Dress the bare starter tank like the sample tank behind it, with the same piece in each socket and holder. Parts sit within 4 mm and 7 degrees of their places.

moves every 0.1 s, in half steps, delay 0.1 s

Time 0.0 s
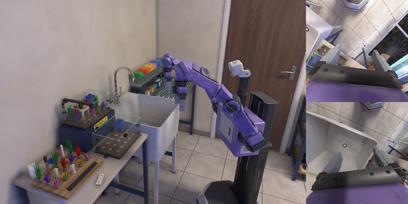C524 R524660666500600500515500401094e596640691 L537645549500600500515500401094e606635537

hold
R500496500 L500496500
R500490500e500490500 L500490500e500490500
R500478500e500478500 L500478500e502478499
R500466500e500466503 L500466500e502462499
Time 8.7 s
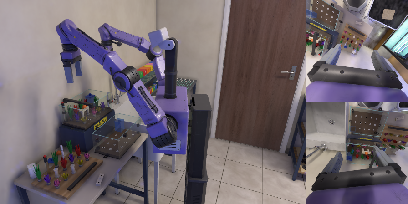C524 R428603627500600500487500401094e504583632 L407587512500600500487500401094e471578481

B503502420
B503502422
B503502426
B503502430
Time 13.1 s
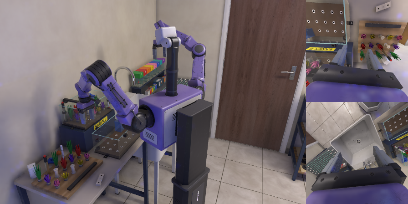C524 R511602672500600500429500430094e573583629 L400672552501600500448500415059e440575491

L458606421500486503500e456530485
L458606421500486503496
L458608424500486500500
L461612429500488500500
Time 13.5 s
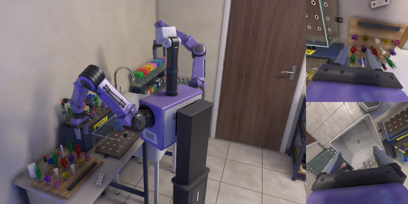C524 R511602672500600500429500430094e574583629 L393690539500600500455500411050e433580489

L468620444500490500500
L477622460
L486612475e446556531
L495590486500498503500e456548528
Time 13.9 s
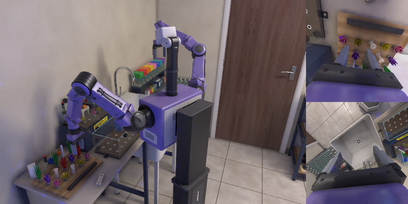C524 R511602672500600500429500430094e574583629 L388712529501600500459500409050e421590492

L499556496e475532519
Le488514511
L501508502
L500500500500500500500
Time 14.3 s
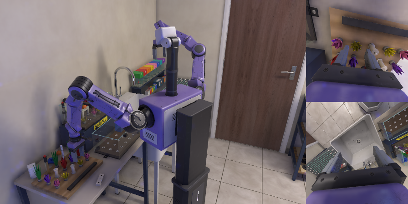C524 R511602672500600500429500430094e574583629 L387719529500600500460500408050e418594494

L500500500
hold
hold
L504520502
L508538504
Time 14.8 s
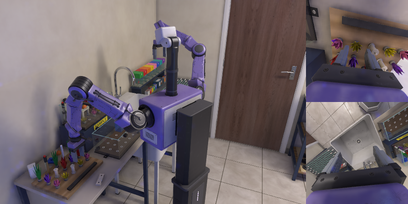C524 R511602672500600500429500430094e574583629 L387720529500600500460500408050e418594495

L508552504
L502550503
L501536502
hold
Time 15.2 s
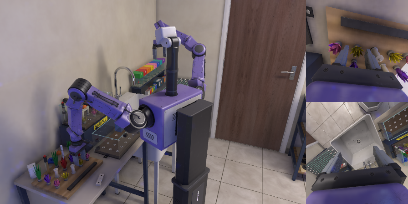C524 R511602672500600500429500430094e574583629 L388728529500600499460500408050e414599499

hold
hold
hold
L499500498500500500484
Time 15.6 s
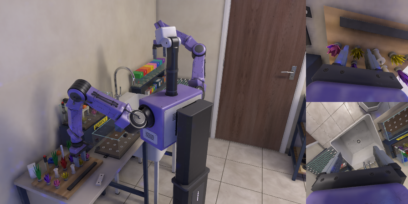C524 R511602672500600500429500430094e574583629 L388729529500600500460500408050e414600500

hold
hold
L500500500
L500484500
L501458502
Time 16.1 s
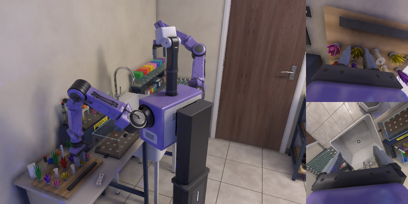C524 R511602672500600500429500430094e574583629 L388729529500600500460500408038e414599499

L502424503
L509394508
L516378518e559432455
L527372529
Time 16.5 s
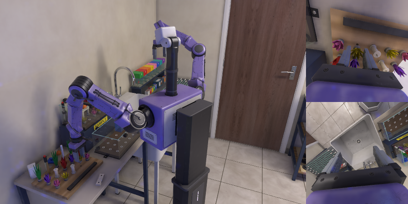C524 R511602672500600500429500430094e573583629 L388718530500600500460500408038e419593496

L541380544
L555390559
L566410573
L578428586
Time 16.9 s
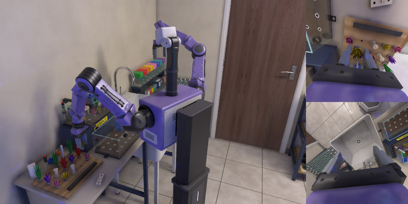C524 R511602672500600500429500430094e573583629 L394698536500600500460500408038e430582491

L586450593e541472541
L591468599e534480552
L593486603e526488563
L594500604
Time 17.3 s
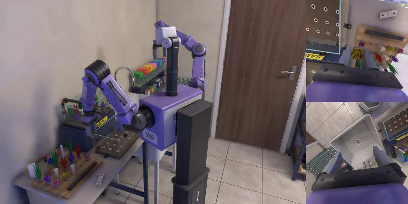C524 R511602672500600500429500430094e573583629 L409688553499600499460499408038e440575501

L594512604
L596524603
L595534601
L593542600
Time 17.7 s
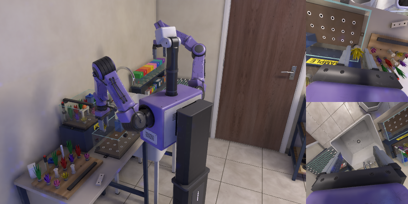C524 R511602672500600500429500430094e573583629 L424690570499600499460499408038e445576516

L589552598
L588560596
L586568593e525550599
L583576590
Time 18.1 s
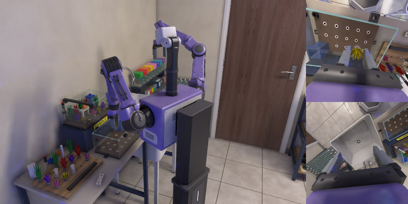C524 R511602672500600500429500430094e573583629 L439698585500600499460498408038e450581533

L577586582
L570598572e519576591
L555600556e502580576
L539592538e488574557
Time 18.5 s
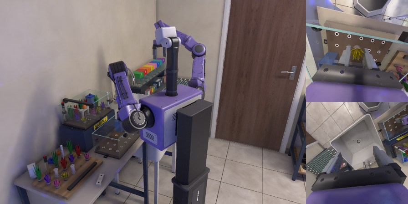C524 R511602672500600500429500430094e573583629 L449710597500600498460498408038e453590545

L523570523e485556536
L510542510
hold
hold
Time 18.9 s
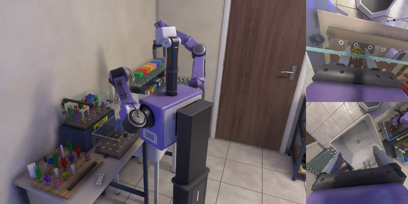C524 R511602672500600500429500430094e574583629 L454723602500600499460499408038e451600553

L502500499502500499500
hold
L500500500
hold
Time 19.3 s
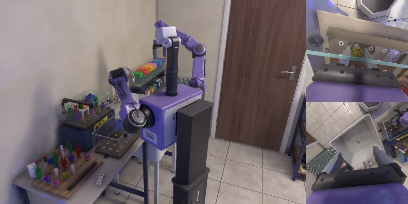C524 R511602672500600500429500430094e574583629 L455723602500600500460500408038e451600553

L501504502
L504508502e495508504
L503512500e492512503
L503512500e490512503
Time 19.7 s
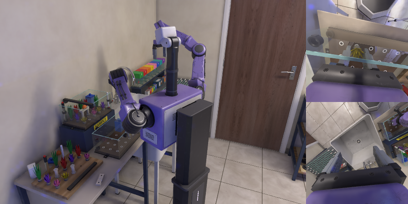C524 R511602672500600500429500430094e574583629 L455724602501600500460500408038e450601553

L500512500e492512503
L500514500e495510504
L500514500e499510506
L500512500e499510506
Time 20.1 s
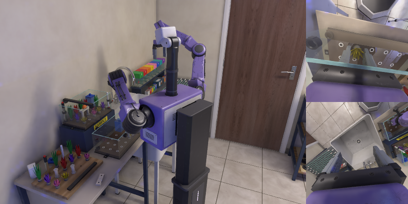C524 R511602672500600500429500430094e573583629 L455726602501600500460500408038e449603554

L500508500
hold
hold
hold
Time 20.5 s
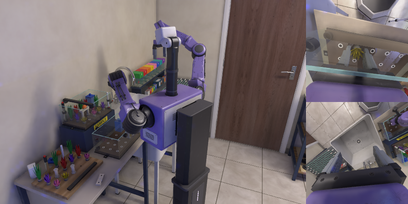C524 R511602672500600500429500430094e573583629 L455728603500600500460500408038e449604554

L502500499500500500510
L500500500500500500507
L500496500
L499472498
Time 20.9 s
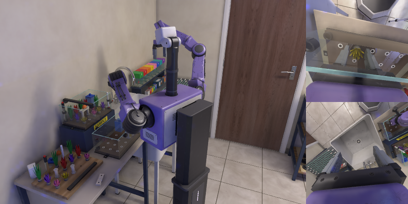C524 R511602672500600500429500430094e573583629 L455728603500600500460500408045e449604554

L498440497500502500500
L490408487499506498500
L481388472498510497500
L465388451495516494500e452432411
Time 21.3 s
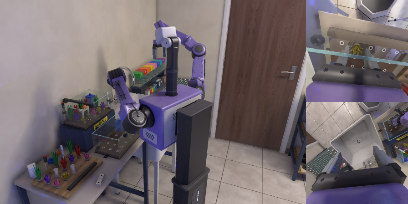C524 R511602672500600500429500430094e573583629 L454717602501600500458500409045e448595548

L450398430495518494500e441440396
L435416414496522491500e434452390
L426434403496522491500e436464386
L420452395494522492500e439476386
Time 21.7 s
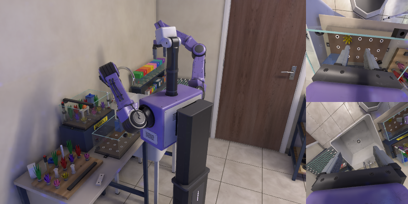C524 R511602672500600500429500430094e573583629 L447702592504600498451500413045e441588535

L418466389492522493500e441488386
L416478386492522493500
L414486384491524492503
L414496384491522492500
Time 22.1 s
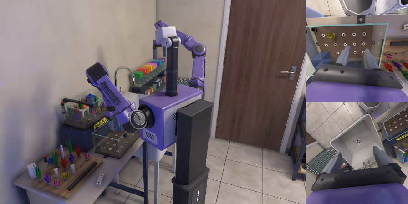C524 R511602672500600500429500430094e574583629 L432695573508600494439500421046e429585511

L413502383492522493500e464518397
L413508383492522493500e468524401
L413512383492522493500e471528406
L414516384491522494500e477530414
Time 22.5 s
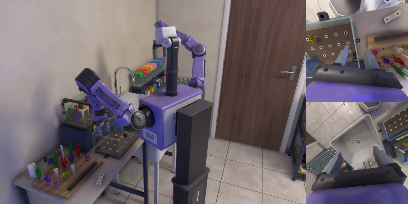C524 R511602672500600500429500430094e574583629 L418695554512599490429501429048e423588494

L413520385491522494500e481534422
L413526385491522494500e484536429
L413530385491522494500e486538435
L414534384490522497500e486538442
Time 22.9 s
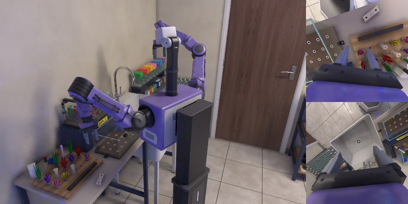C524 R511602672500600500429500430094e573583629 L404698535514598484421501439048e420594481

L416538386490522497500e487540450
L416544386490522497500e486544455
L417550387489522496500e484548462
L419558390489524496500e480554470
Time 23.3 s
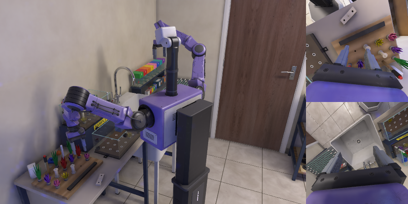C524 R511602672500600500429500430094e573583629 L390704517514597478414501449048e418601472

L425566398489524496500e477556480
L440570418490522497500e477554490
L458564441492518499500e479546499
L477546467e484532502
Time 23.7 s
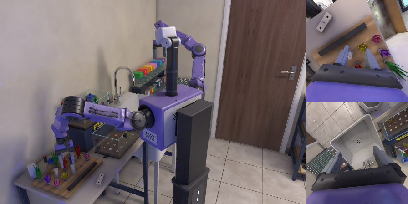C524 R511602672500600500429500430094e573583629 L379714503514595473409501459048e415608470

hold
L495508494
hold
hold
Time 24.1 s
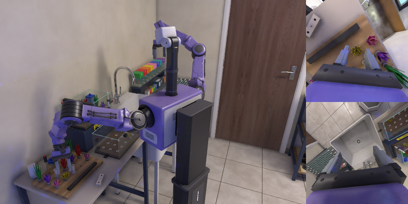C524 R511602672500600500429500430094e574583629 L376719499512595470407500464048e413612470

hold
L500520500
L502540499
L502554499
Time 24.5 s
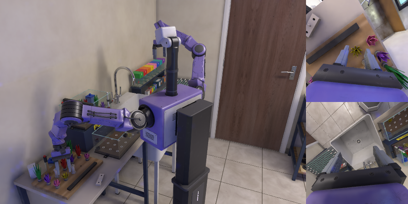C524 R511602672500600500429500430094e574583629 L376721499512595470407500464048e413613470

L500554500
L500538500
hold
hold
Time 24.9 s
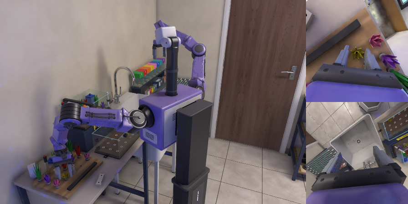C524 R511602672500600500429500430094e574583629 L376729499512594469407500464048e410617473

hold
hold
L500500500500500500486
hold
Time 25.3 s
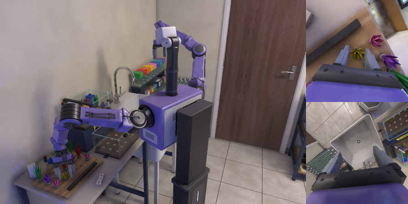C524 R511602672500600500429500430094e574583629 L376729499512595470407500464048e410617473

hold
hold
L500484500e506494491
L501458502e512482483
L512430513e521462481
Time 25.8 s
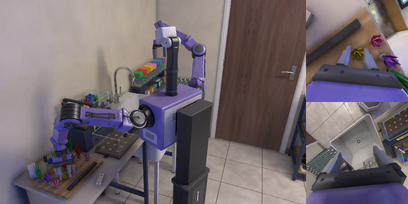C524 R511602672500600500429500430094e574583629 L376728499512595470407500464038e411616472

L531412531e526444491
L552406551e526436505
L566410568e526432518
L578420579e525436529
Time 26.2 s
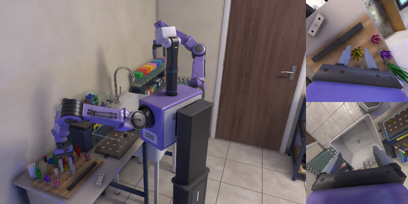C524 R511602671500600500429500430094e573583629 L381714505511595470407500464038e415606471

L583430583e521442537
L587438587e520448543
L588442589e519452548
L590448592e517456555
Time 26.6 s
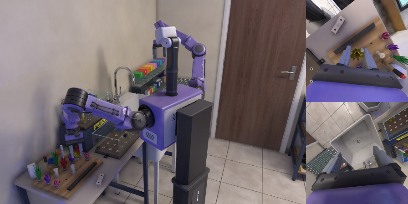C524 R511602672500600500429500430094e573583629 L394702518511595469407499464038e419597478

L593452593e518458559
L594456594e517462565
L594460594e518466569
L595466596e520470575
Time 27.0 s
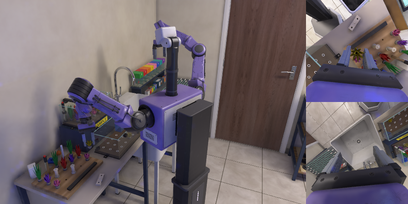C524 R511602672500600500429500430094e573583629 L409694533511594469407499464038e422590488

L597472597e520474580
L598478599e523480586
L598486599e523486590
L593506595e520498595
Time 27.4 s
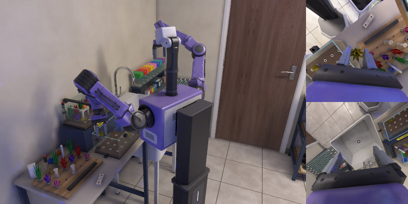C524 R511602672500600500429500430094e573583629 L425689549511594469407499464038e426586502

L585536586e511512600
L567570565e499532598
L540602540e487548588
L518624517e478562577
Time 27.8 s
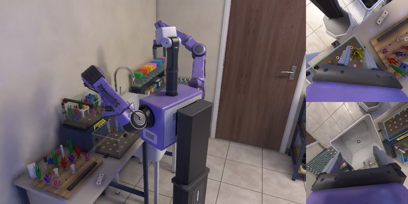C524 R511602672500600500429500430094e574583629 L437695562511594468407499464038e427589518

L506634505e476572571
L503628500e478572564
L503608500e484564552
L503576500e489548536
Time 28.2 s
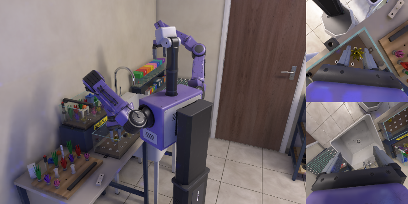C524 R511602672500600500429500430094e574583629 L439714563512594469407500464038e424598527

L503542500
hold
hold
hold
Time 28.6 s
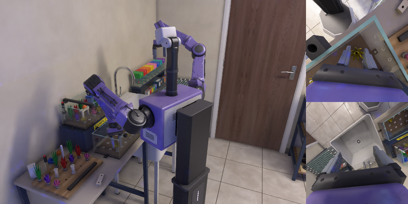C524 R511602672500600500429500430094e573583629 L439723563512594469407500464038e423604532

hold
L500502500
L500504500
L500508500
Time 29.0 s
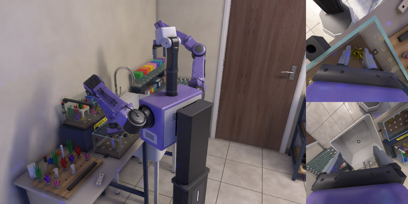C524 R511602672500600500429500430094e573583629 L439724563512594469407500464038e423604532

L500512500
L500514500
L500514500
L500512500
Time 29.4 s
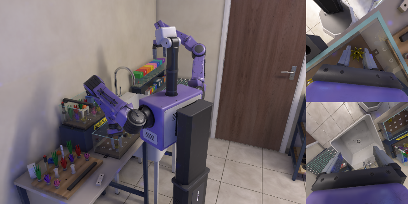C524 R511602672500600500429500430094e573583629 L439726563512594469407500464038e423605532

L499512498
L499512498
hold
hold
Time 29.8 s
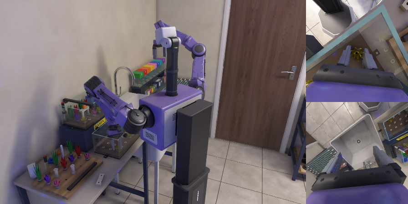C524 R511602672500600500429500430094e573583629 L439728563512594469407500464038e422607533

hold
hold
L500500500500500500510
L500500500500500500507
hold
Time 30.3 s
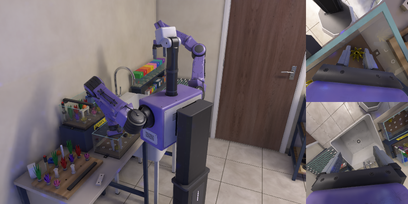C524 R511602672500600500429500430094e573583629 L439728563512594469407500464047e422607534

hold
L500484500
L500456500
L501420502
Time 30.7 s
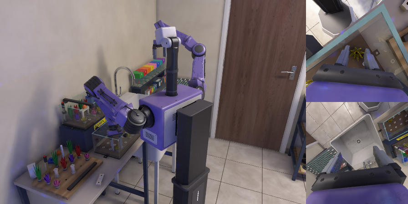C524 R511602672500600500429500430094e573583629 L439726563512594470407500464045e423605533

L501390502e512432446
L500372500500498500500e516426432
L498362497500496500500e519426423
L484372479501490502500e518432408
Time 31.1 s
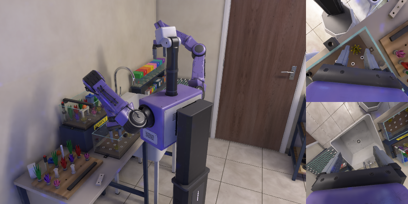C524 R511602672500600500429500430094e573583629 L439706564512595470407500463045e425593522

L461392455505482504500
L437424427508476504500
L420456408509472506500
L413482398509472506500e495494368
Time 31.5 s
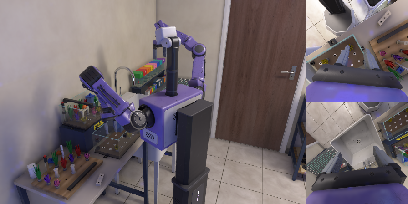C524 R511602672500600500429500430094e573583629 L430691554513596476412500452045e427585503

L410500395509472506500
L410512395509472506500
L409520393508472507500e503520395
L409528393506474508500e505524404
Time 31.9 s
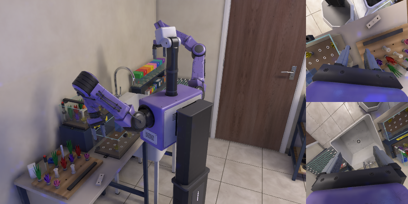C524 R511602672500600500429500430094e573583629 L415692537513598484421501439045e426587482

L409532393506474508500e508522421
L409536393506474508500e516502455
L407538395504474509500e519488485
L409542393504474509500e513484508
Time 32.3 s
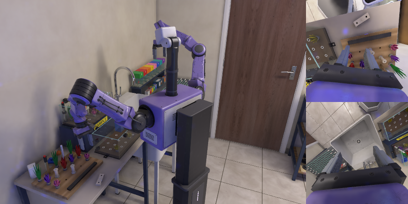C524 R511602671500600500429500430094e573583629 L402697522512599490430501429045e427589472

L407544395506474511500e503490518
L407548395504474512500e491498524
L407550395504474512500e479508526
L409556396504474512500e469520526
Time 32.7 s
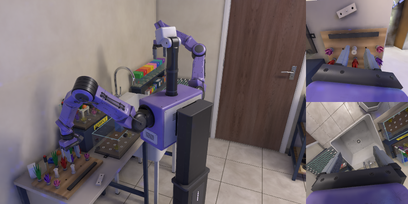C524 R511602672500600500429500430094e573583629 L385705504508600495443501418045e427588475

L411560399504472512500e462534513
L422562411504474512500
L440562430504476512500
L459550453502482509500
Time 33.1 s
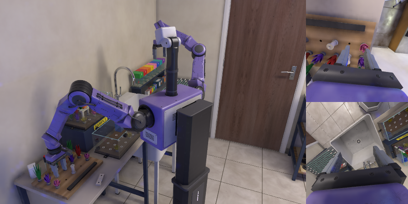C524 R511602672500600500429500430094e573583629 L372715489503600499456501410045e421595475

L479530473
L492512489
L498504497500498503500
L500500500
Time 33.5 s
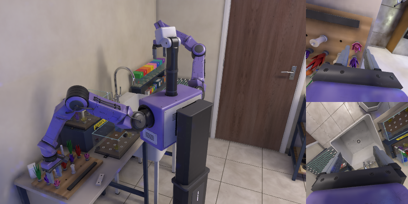C524 R511602672500600500429500430094e573583629 L369719486500600500460500408045e419598474

hold
L500502500
L501518502
L501536502
